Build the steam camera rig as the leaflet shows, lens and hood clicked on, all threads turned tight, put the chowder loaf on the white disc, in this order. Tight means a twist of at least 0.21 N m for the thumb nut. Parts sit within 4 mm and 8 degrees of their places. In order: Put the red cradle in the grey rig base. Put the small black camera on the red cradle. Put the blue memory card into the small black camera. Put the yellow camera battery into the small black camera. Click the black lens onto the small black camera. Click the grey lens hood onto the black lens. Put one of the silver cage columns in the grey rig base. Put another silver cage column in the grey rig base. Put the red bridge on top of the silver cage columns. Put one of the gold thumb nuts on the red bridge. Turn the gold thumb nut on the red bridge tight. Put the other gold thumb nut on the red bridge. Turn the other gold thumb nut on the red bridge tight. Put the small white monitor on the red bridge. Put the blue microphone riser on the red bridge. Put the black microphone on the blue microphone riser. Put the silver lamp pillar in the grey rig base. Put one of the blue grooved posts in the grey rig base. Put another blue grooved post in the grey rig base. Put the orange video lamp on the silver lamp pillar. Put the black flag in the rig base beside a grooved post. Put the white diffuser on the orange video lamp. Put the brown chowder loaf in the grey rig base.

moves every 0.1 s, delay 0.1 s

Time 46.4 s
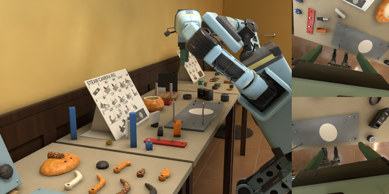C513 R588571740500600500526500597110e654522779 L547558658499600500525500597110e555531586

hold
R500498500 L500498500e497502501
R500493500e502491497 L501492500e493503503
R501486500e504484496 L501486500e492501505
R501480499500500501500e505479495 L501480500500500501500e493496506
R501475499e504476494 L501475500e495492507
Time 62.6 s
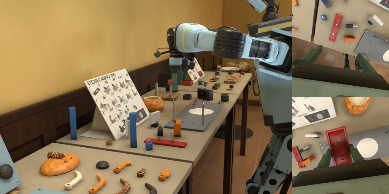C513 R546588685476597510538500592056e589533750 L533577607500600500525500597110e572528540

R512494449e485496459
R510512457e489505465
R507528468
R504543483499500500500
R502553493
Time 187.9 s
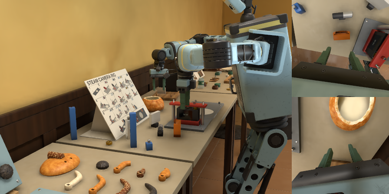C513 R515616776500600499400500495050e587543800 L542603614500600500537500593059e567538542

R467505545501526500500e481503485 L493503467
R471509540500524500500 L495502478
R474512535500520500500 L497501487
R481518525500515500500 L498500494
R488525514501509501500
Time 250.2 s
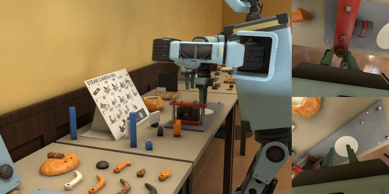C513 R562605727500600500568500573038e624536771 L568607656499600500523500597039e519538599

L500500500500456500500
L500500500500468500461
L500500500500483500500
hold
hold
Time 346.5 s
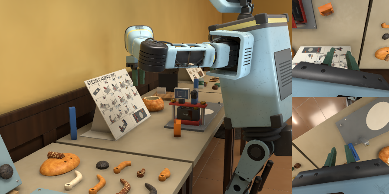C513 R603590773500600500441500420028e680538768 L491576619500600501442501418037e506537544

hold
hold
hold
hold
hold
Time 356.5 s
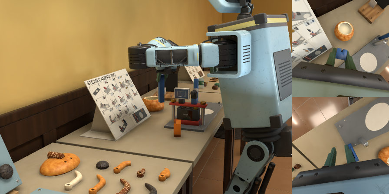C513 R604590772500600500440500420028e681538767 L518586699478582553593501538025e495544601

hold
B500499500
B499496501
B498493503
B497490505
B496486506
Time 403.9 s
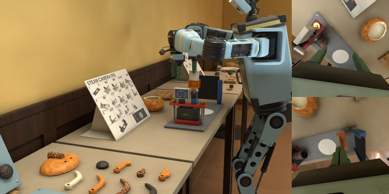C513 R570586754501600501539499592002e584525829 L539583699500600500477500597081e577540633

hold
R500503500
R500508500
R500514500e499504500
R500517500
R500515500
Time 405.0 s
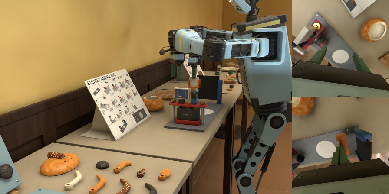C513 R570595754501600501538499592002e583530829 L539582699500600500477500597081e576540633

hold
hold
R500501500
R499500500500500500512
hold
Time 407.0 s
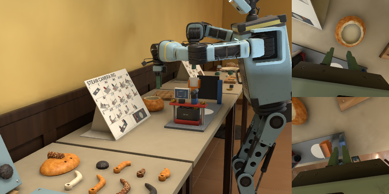C513 R573582782500600500538500592014e598524854 L514604733501600500527500596040e564549675

R505495532 L481522526500512501500
R503497522 L489517514
R501498513 L495513505501502501500
L498507500
R500500501
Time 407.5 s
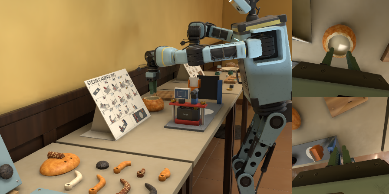C513 R575580792500600500538500592014e606525863 L509612740501600500538500593040e565553688

L499500500
hold
hold
hold
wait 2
L499505499
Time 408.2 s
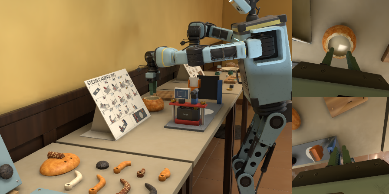C513 R575581792500600500538500592014e606525863 L508612740500600500537500593040e565553688

L498511499499500501500
L497518499
L497520498
L498519498
L499514500500501500523
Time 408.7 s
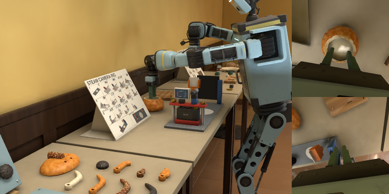C513 R575581792501600500538500592014e605525863 L507620740500600499537501593040e566557690

L500507501
L501502500500500500500
hold
L500500500
hold
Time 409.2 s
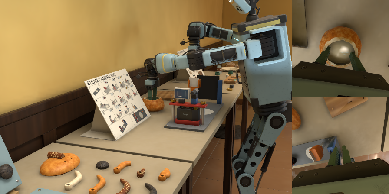C513 R575580792500600500538500592014e606525863 L507623740499600499538501592062e566558691

hold
L500500500500500500497
hold
hold
hold
L500500500500500500506
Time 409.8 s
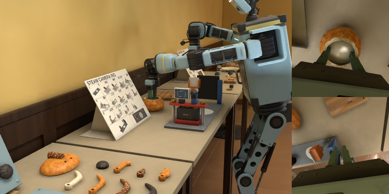C513 R575581792500600500538500592014e606525863 L507623740500600499538501592059e566558691

hold
hold
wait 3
L500497500
L500494500
L499486500e498490497
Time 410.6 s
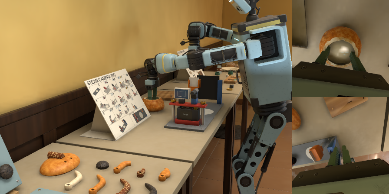C513 R575581792501600500538500592014e605525863 L507623740500600499538501592063e566558691

L500479500e497486496
L500473500
L500469500
L500464500
L501462499
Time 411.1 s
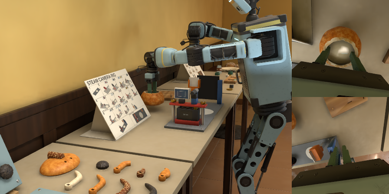C513 R575580792500600500538500592014e606525863 L507610740500600499538501592063e564550688

L505462498500502500500
L510463497500504500500
L517466495500507500500e498482478
L522470493500510500500
L528477490501512500500
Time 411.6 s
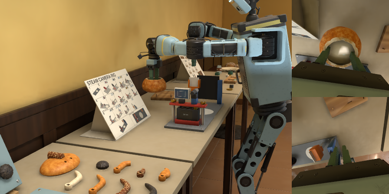C513 R575581793501600500538500592014e606525863 L512592738499600499544501590063e563542681

L532482489501514500500
L534486489500515499500
L535488489500515499500
L536490489500515500500e504496474
L536490489500515500500e505495476
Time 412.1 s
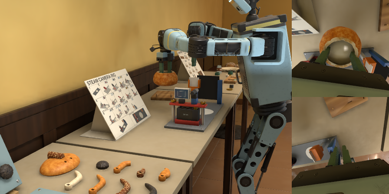C513 R575581792500600500538500592014e606525863 L529583733499600500565501576063e564540665

L536490489500515499500e505496478
L536490489500516499500
L535491489500516499500
L535490489501515499500
L536490488501515500500
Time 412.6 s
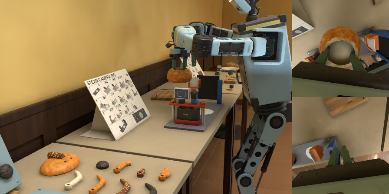C513 R575581792501600500539500592014e606525863 L548578727499600500584501554063e567538653

L536491488500516500500
L536493489500516499500
L536498490500515499500
L532507490500513500500e505502488
L527517492500512500500e504506489
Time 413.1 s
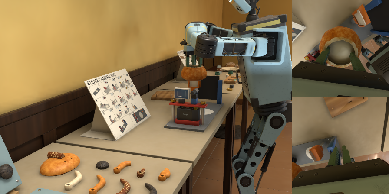C513 R575581792501600500538500592014e606525863 L569575720499600501597501525063e571538644

L519526494500508499500
L512533497500505499500
L505535499
L502536500
L501536500
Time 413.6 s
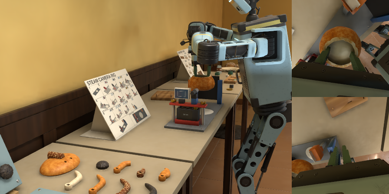C513 R575581792500600500539500592014e606525863 L577592718499600501599500514063e572548641

L501536500
L500534500
L500531500
L500526500
L501520500
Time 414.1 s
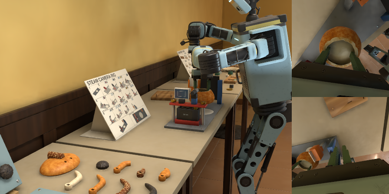C513 R575581792500600500538500592014e606525863 L577611718500600501599500514063e574558641

L501512500
L500507501
hold
L500500500
hold
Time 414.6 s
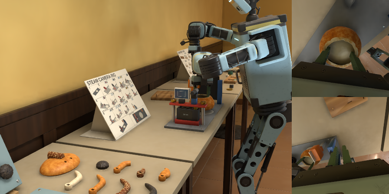C513 R575581792500600500538500592014e606525863 L577617718500600501599500514063e575561641

hold
hold
hold
hold
L500502499501500500500
L499506499
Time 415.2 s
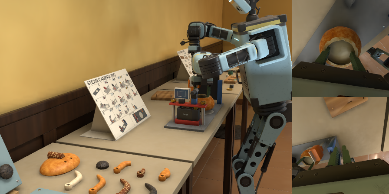C513 R575581792500600500538500592014e606525863 L577617718500600501599500514063e575561641

L500507499
L500506499
L500505500e500499499
L500504500
hold
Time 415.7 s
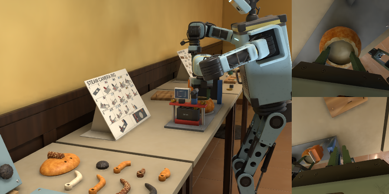C513 R575580792500600500538500592014e606525863 L576620718500600502599500514063e575562640

hold
hold
hold
L500502499500500500490
L500502499500500500490
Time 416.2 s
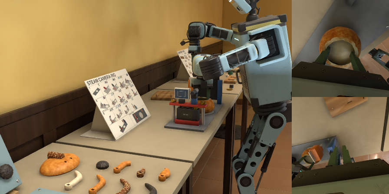C513 R575581793501600500539500592014e606525863 L576621718499600502599501514063e575562640

L500501499500500499490
L500500500500500499494
hold
hold
hold
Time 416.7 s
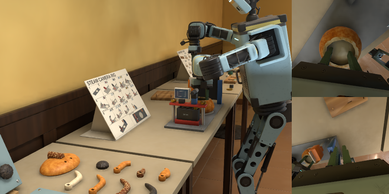C513 R575581792500600500538500592014e606525863 L576621718500600502599500514047e575562640

hold
R500500500500500500540 L500495500
R500500500500500500540 L500488500
R500500500500500500540 L499477499
R500500500500500500540 L499467496500500500533
R500500500500500500528 L497457489
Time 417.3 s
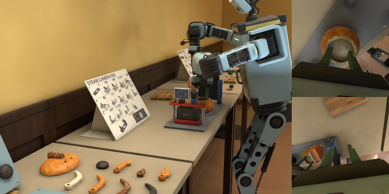C513 R575581792500600500538500592060e606525863 L576614718500600502599500514047e575557639

L494451482
L493448478499500500500
L493450477e508469482
L494457480
L495465484499500500500
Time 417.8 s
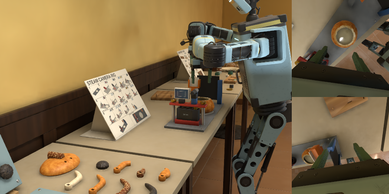C513 R575581792501600500538500592081e605526863 L573587707499600502599501514080e579542629

L496476489
L497487494
L499494498
L500498499
hold
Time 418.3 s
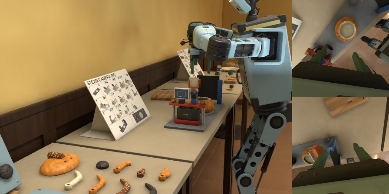C513 R575581792501600500538500592081e605525863 L572577703499600501599500514080e580539627

hold
hold
hold
hold
hold
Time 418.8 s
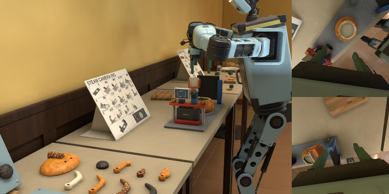C513 R575581792500600500538500592081e605525863 L572578703499600501599501514080e580539627

hold
hold
hold
hold
hold
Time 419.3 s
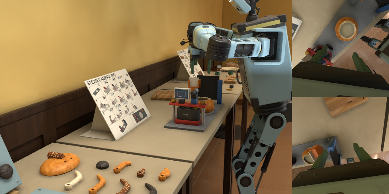C513 R575581792500600500538500592081e605525863 L572578703499600501599501514080e580539627

done
